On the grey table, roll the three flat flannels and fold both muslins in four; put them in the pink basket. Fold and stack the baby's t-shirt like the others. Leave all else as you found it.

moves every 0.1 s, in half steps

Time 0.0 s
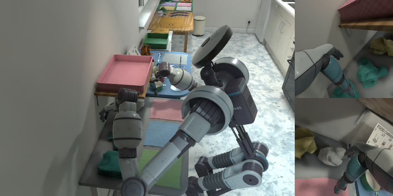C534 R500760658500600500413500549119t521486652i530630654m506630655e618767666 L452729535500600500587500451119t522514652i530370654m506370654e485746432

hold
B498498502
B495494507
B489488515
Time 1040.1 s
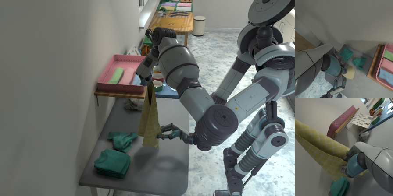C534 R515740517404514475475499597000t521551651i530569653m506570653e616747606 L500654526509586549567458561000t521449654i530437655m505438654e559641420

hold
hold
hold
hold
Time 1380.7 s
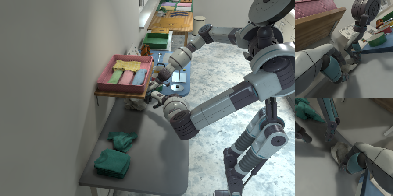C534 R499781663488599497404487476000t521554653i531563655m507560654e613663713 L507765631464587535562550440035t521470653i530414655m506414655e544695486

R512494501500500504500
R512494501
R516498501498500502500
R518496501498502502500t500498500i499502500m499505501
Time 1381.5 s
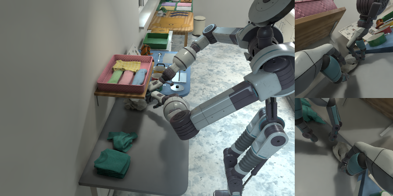C534 R505779663485599497404485477000t520551653i531566655m506564655e621665716 L507765631464587535562550440035t521470653i530414655m506414655e544695486

R518498501t501510496i499493497m500497498e521502507
R518496501t501508497i499494498m500497499e521502507
R518496501498500502500t501502500i500498500m500499500e518504505
R520500501t501501500
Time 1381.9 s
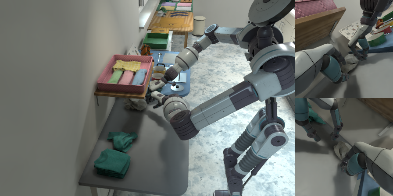C534 R509779663484599497404483478000t520552653i531565655m506564654e625665717 L508766631464587535563550440035t521470653i530414655m506414655e544696486

R518496501500502502500
R518498499t501501499i500499499
R516498499500502500500
R510498501t501503499i500498499
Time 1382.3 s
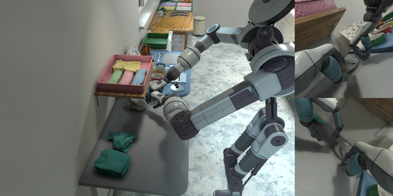C534 R512778663483599497404483479000t520551652i531565655m506564654e629666719 L507765631464587535562550440035t521470653i530414655m506414655e544695486

hold
hold
hold
R492498507498502506500
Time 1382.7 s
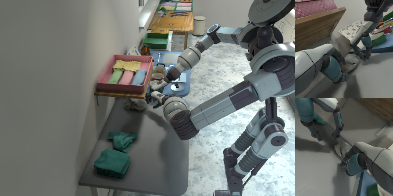C534 R512778663483598497404483479000t520551652i531565655m506564654e630666719 L507765631464587535563550440035t521470653i530414655m506414655e544695486

R487494513497504510500t501497500i500504500m500505500
R485494519497506512500t501486501i500513501m500515501
R481492517499506512500t501480501i500517501m500520501
R483496517499506512500t500482500i499517500m500514500
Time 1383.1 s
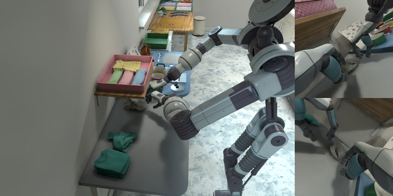C534 R509776667475597496405475484024t521536653i531579655m506581655e634670719 L507765631464587535562550440035t521470653i530414655m506414655e544695486

R481494517499506512500m500508499
R483494517499506512500t500497500i499504499
R483492515499506512500
R483494517499506512500
